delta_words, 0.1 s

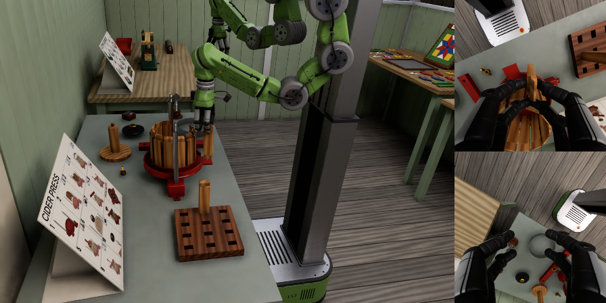R -28 434 1785, 0 100 0, 69 0 -72, 50, tips 18 -33 147, 18 33 147, -18 33 146, -18 -32 146. L -52 536 1136, 1 100 -2, -19 -1 -98, 8, tips 18 13 146, 18 -11 146, -18 -4 146, -18 6 146. Base. Camera 765, 3 48 88, 100 -6 0

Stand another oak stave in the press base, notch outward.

R right 0 open 1t500500500i500500500m500500500r500500500 L left 14 up 5 away 69 tipaway 1 cw 7 close 8t500484493i500523488m500524486r500477487 B500500500
